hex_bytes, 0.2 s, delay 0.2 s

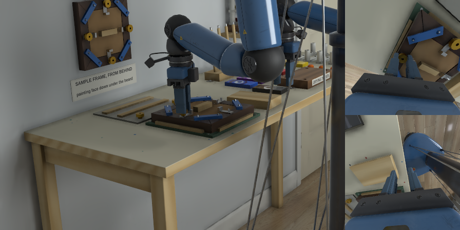R 317 415 1723, 0 100 0, 77 0 -64, 32. L 5 437 1562, 0 100 0, 38 0 93, 23. Base. Camera 500, -2 28 96, 100 6 0

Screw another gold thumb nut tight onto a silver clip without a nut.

800800800800800800A8D7FD8088017FD80D872983800800800
